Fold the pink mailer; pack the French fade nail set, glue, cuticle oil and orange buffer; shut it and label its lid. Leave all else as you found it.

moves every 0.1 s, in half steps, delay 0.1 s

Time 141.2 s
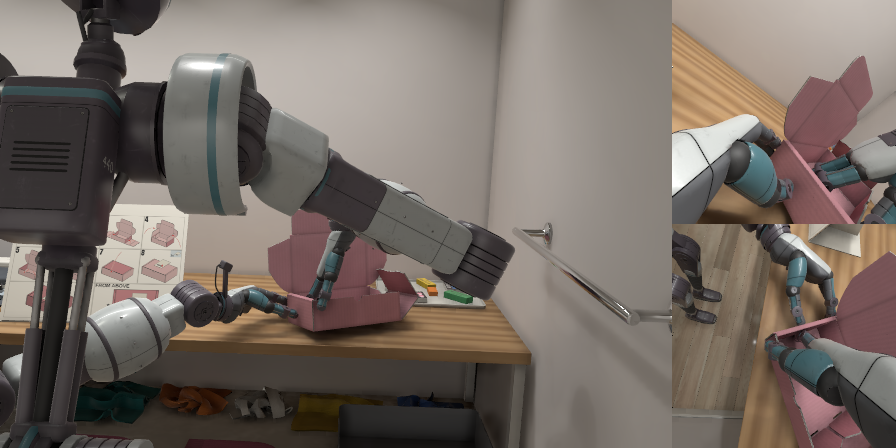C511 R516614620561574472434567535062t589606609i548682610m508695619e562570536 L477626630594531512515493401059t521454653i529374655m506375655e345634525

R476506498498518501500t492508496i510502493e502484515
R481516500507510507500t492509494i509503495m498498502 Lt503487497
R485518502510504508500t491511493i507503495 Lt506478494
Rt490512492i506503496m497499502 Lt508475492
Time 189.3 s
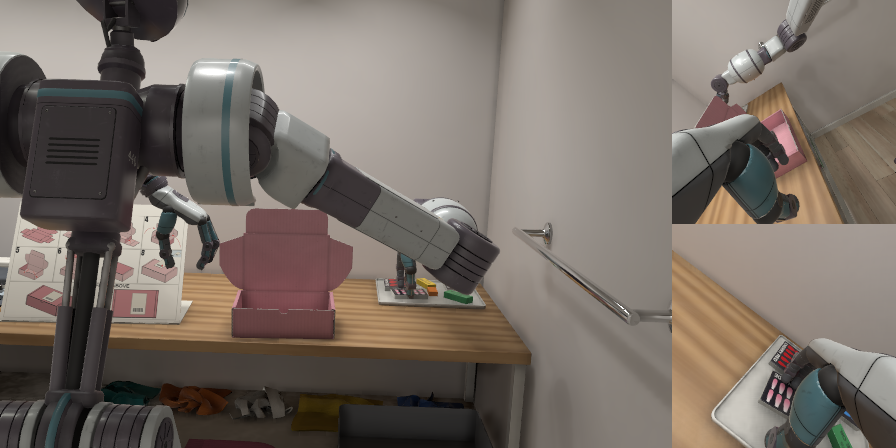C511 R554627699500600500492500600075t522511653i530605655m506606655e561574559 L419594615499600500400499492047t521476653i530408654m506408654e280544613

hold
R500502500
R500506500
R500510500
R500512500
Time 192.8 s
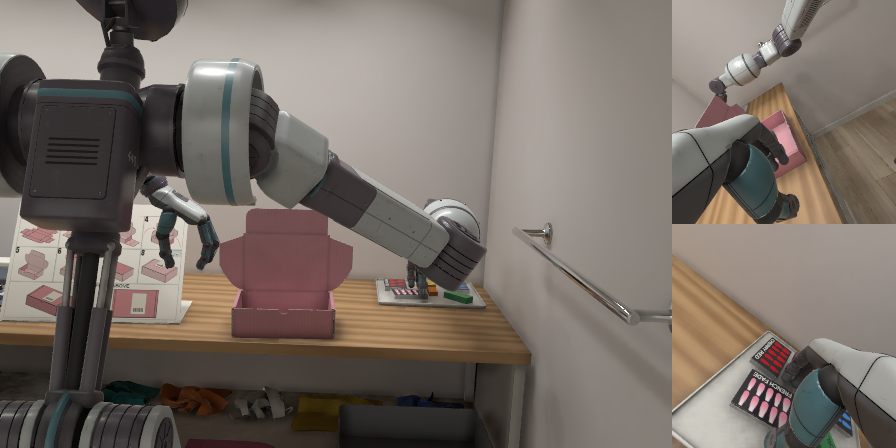C511 R562629706500600500491500600078t521509653i530607655m506608654e557575568 L419594615499600500400499492047t521476653i530408654m506408654e280544613

R500510500
R500512500
R500510500
R500500500
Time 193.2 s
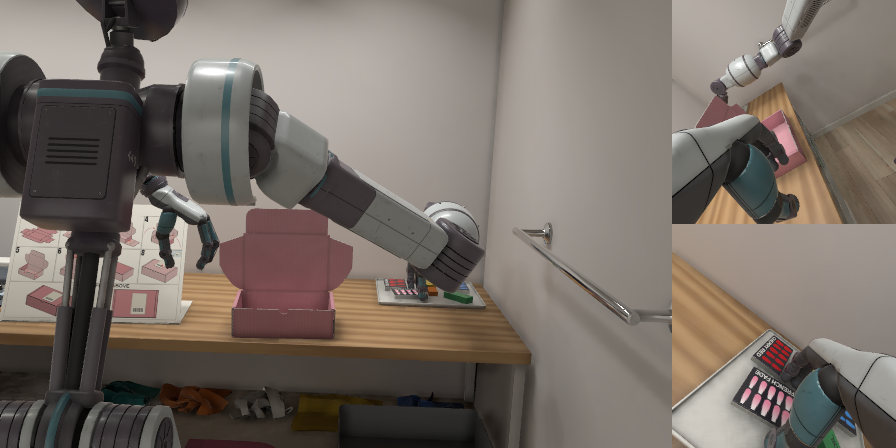C511 R562631706500600500491500600078t521509653i530607655m506607654e557575568 L419593615499600500400499492047t521476653i530408654m506408654e280544613

hold
R500500500
Rm500499500
hold
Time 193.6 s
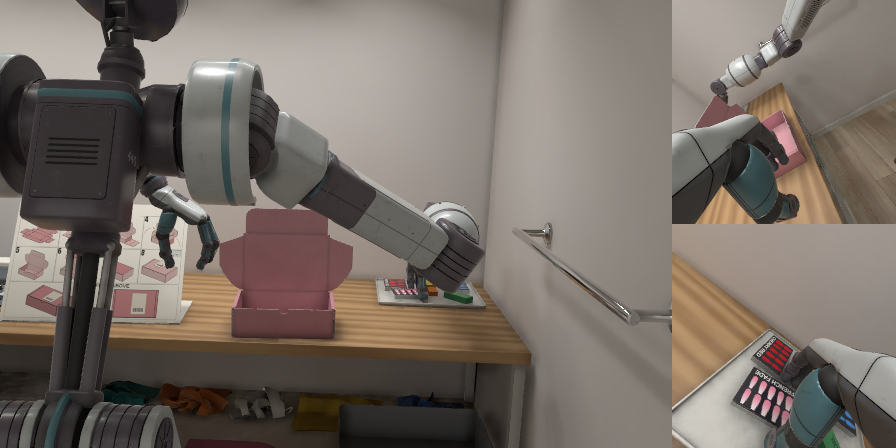C511 R562631706500600500491500600078t521509653i530607655m506608654e557575568 L419594615499600500400499492047t521476653i530408654m506408654e280544613

hold
Rt500503500i500497500m500497500
Rt500505500i500495500m500495500
Ri500495500m500495500
Rt500504500i500495500m500495500
Rt500504500i500495500m500495500
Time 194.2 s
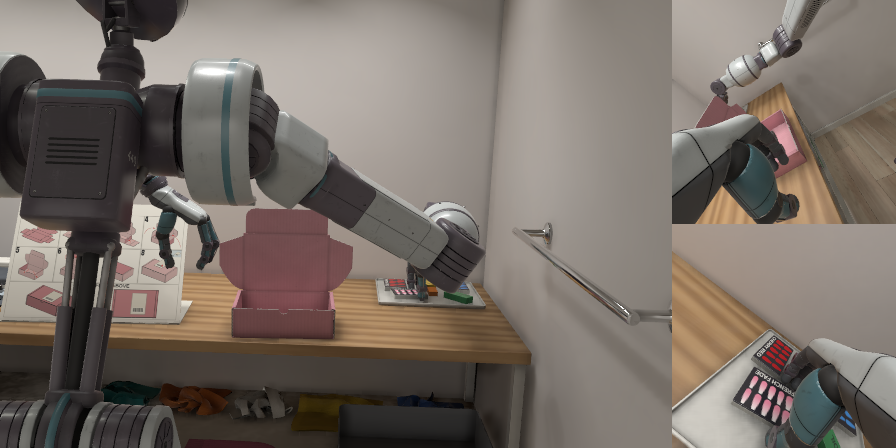C511 R562631706500600500491500600070t521513653i530603655m506603654e557575568 L419593615499600500400499492047t521476653i530408654m506408654e280544613

Rt500504500i500495500m500495500
Rt500504500i500495500m500495500
Rt500501500i500499500m499500500
Rt500505500i500497500m500499500
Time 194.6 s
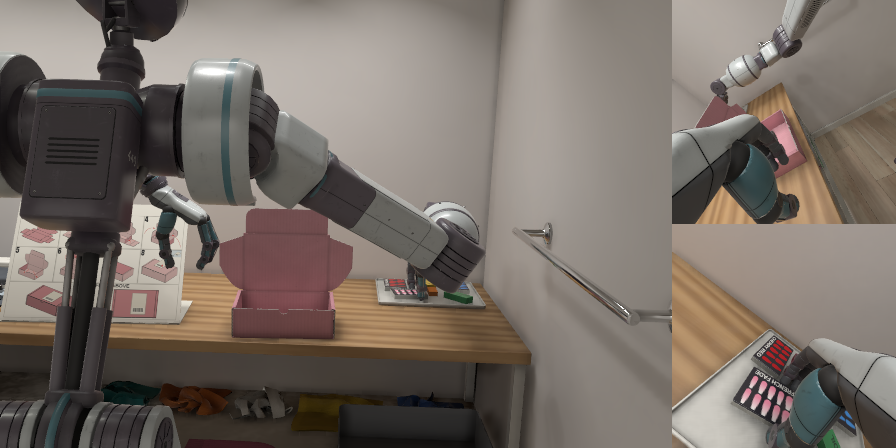C511 R562631706500600500491500600062t521516653i530598655m506599654e557575568 L419593615499600500400499492047t521476653i530408654m506408654e280544613

Rt500510499i500495499m500498499
Rt500512499i500493499m500497499
hold
Rt501512499i500492500m500495500
hold
Ri500492499
R500486500
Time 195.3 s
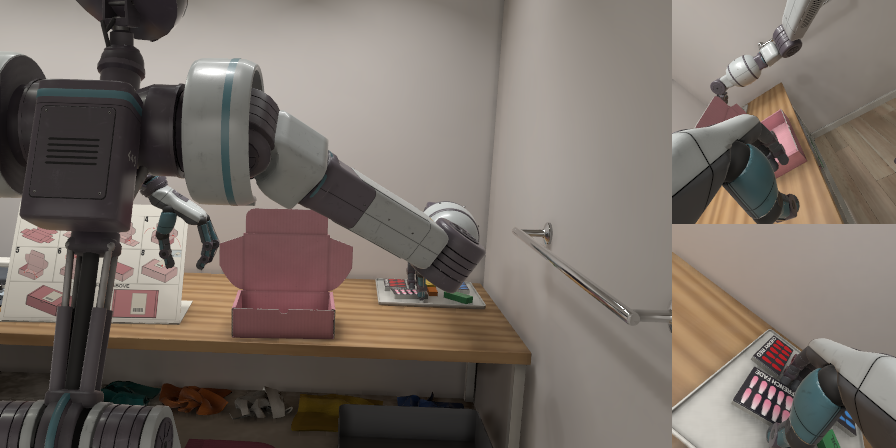C511 R562631706500600500491500600061t521517653i530597655m506598655e557575568 L419593615499600500400499492047t521476653i530408654m506408654e280544613

R499452498
R497418490500498500500
R489408467500492500500
R480416440500484500500
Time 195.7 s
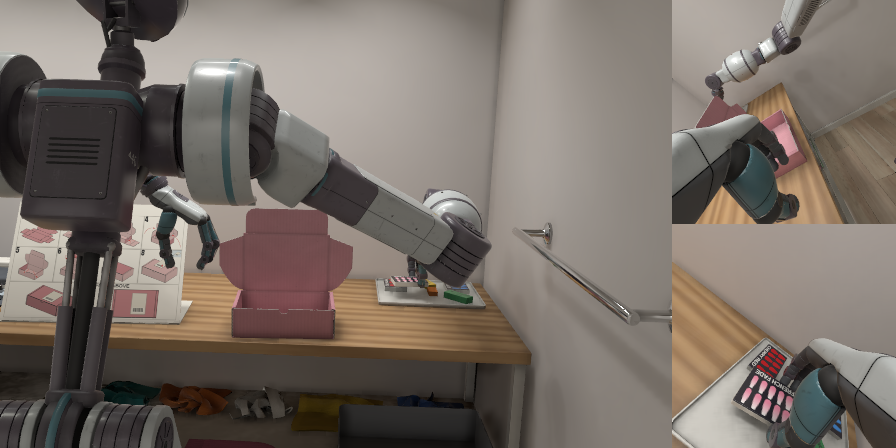C511 R562619705500600500490500599061t522517653i530597654m506598655e559572567 L419593615499600500400499492047t521476653i530408654m506408654e280544613

R472434419500478500500
R466456406498476501500
R464478398498474501500
R465492397499472503500
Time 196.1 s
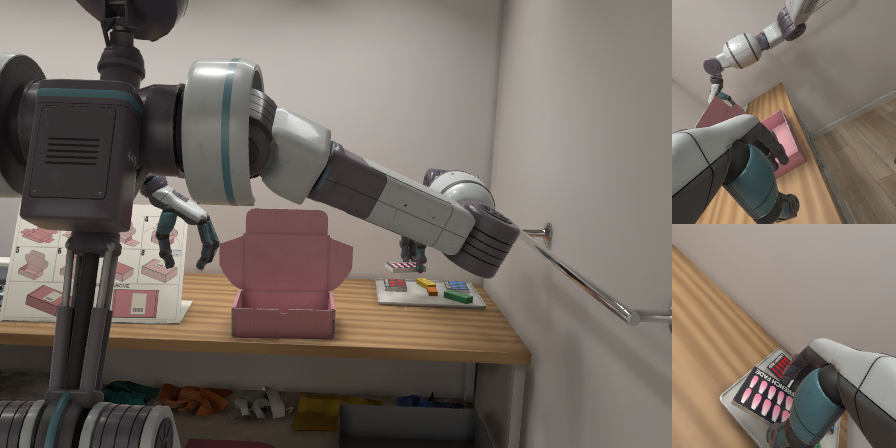C511 R556607687501600501475500597061t522517653i530597654m506598655e569564552 L419594615499600500400499492047t521476653i530408654m506408654e280544613

R466500401498474504500e539434418
R468500409497476502500e535422427
R472500419498478501500e533398443
R474500427499480503500e531366458
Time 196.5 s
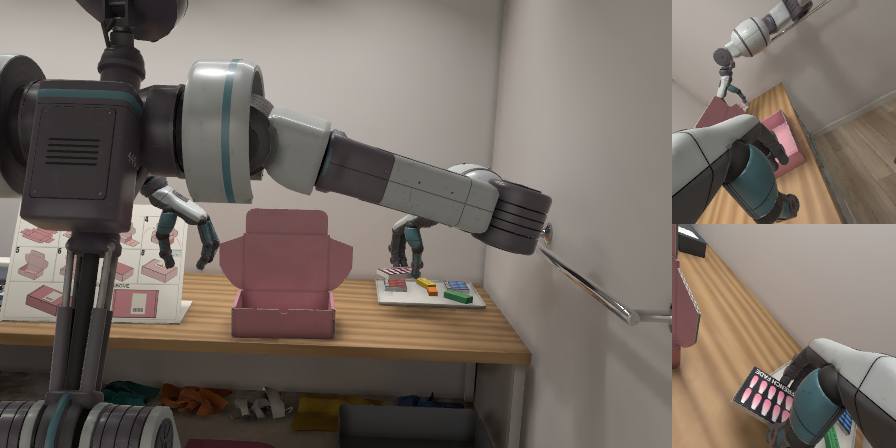C511 R549606667501600501457500590061t522517653i530597654m506598655e577550534 L419593615499600500400499492047t521476653i530408654m506408654e280544613

R475500431498480504500e524342474
R473502428497480502500e511336487
R475500424498480501500e500344493
R472502419499480503500e493370488
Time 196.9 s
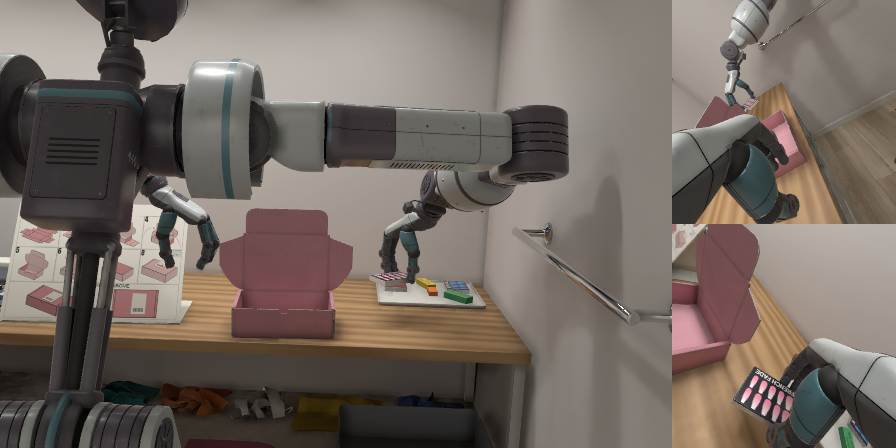C511 R543606652501600500445501583061t522517653i530597654m506598655e582519528 L419594615499600500400499492047t521476653i530408654m506408654e280544613

R463500412499476503500
R447502413498472501500
R425500434498470501500
R402502459498470501500
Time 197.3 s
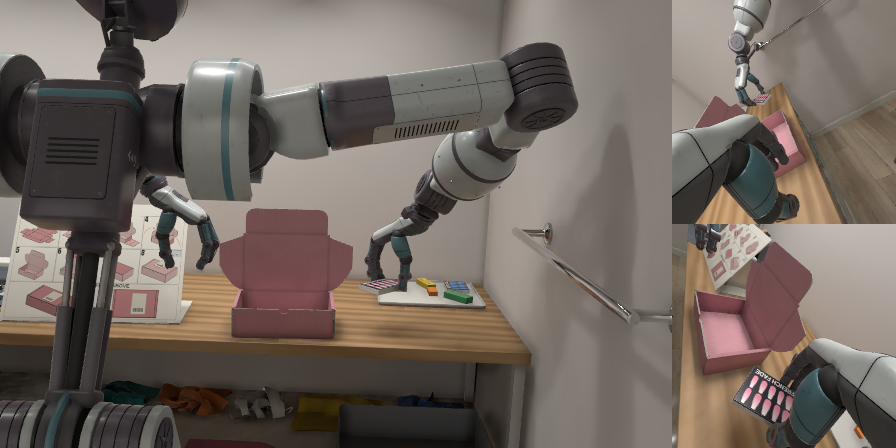C511 R533606634501600500430500572061t522517653i530597654m506598655e580496525 L419593615499600500400499492047t521476653i530408654m506408654e280544613

R390504480498470501500
R388504493498470501500
R392502500498474501500
R400502500499476503500
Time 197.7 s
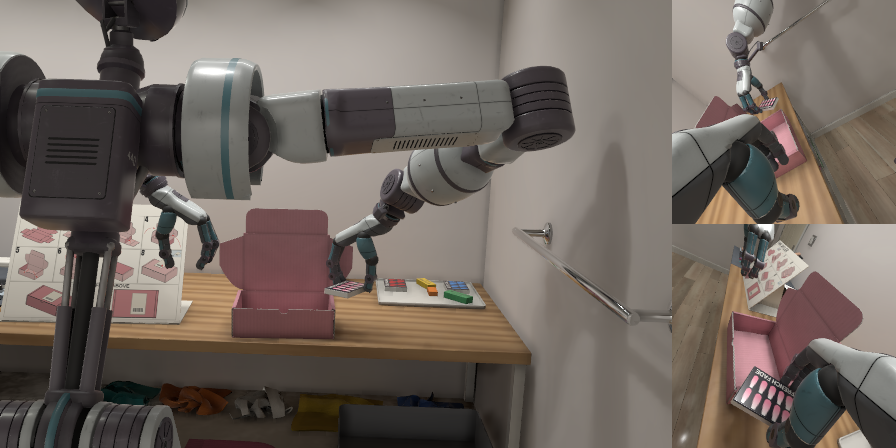C511 R510607630501600500416501555061t522517653i530597654m506598655e581504527 L419594615499600500400499492047t521476653i530408654m506408654e280544613

R406500503499478503500
R411502507499482503500
R410504513498482501500
R401506518500480500500
